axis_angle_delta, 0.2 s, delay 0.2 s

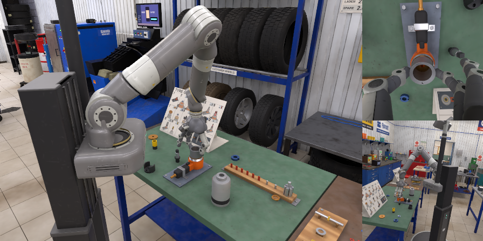R 389 312 111, 1 1 -100, -56 83 1, 53, tips 0 -40 176, 30 95 176, 0 37 178, -30 95 176. Base. Camera 229 -784 752, 8 91 -40, 100 -9 -2

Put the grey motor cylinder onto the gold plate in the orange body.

position: -0.1 0.0 -0.6; gripper: 3.9; thumb: 0.0 1.6 -0.3; index: 0.0 0.0 0.0; middle: 0.0 -2.3 -0.6; ring: 0.0 0.0 0.0
base: 0.0 0.0 0.0
